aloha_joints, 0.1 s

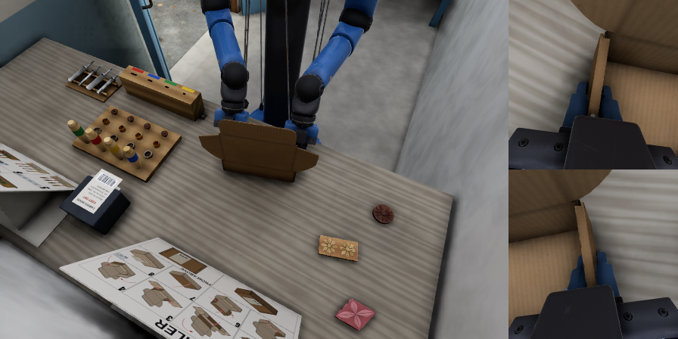R joints -22 -12 104 -16 -61 29, 466 -115 27, 58 -3 -81, -5 -100 0, 13. L joints -23 -9 101 -13 -60 24, 480 93 23, 57 -3 -82, -4 -100 1, 19. Torso joints 731. Base. Camera 960 52 770, -50 -9 -86, -16 99 -1
[-0.400, -0.153, 1.761, -0.224, -1.047, 0.417, 0.20, -0.388, -0.206, 1.817, -0.282, -1.058, 0.509, 0.14, 0.731, 0.000, 0.000, 0.000]

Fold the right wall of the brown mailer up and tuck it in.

[-0.399, -0.158, 1.748, -0.232, -1.020, 0.423, 0.20, -0.381, -0.200, 1.771, -0.277, -1.027, 0.511, 0.11, 0.730, 0.000, 0.000, 0.000]
